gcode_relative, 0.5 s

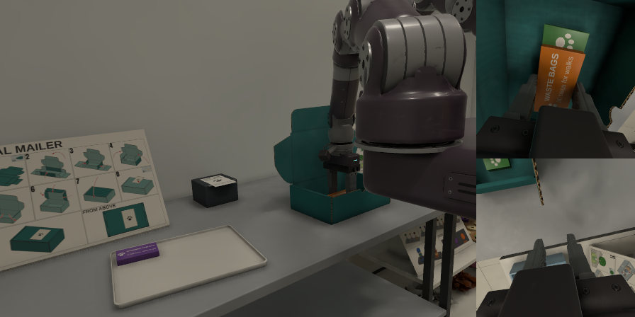R 536 -351 1004, 15 14 -98, 99 1 15, 35. L 442 -114 842, 0 0 -100, -100 -1 0, 54. Base. Camera -197 602 1153, 85 -49 -20, -51 -86 -7

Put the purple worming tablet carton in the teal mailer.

T1 G91 G1 X-0.4 Y-0.1 Z0.2
T2 G91 G1 X-5.0 Y46.6 Z79.7 A-0.1 B-0.2 C-0.5 S72.4
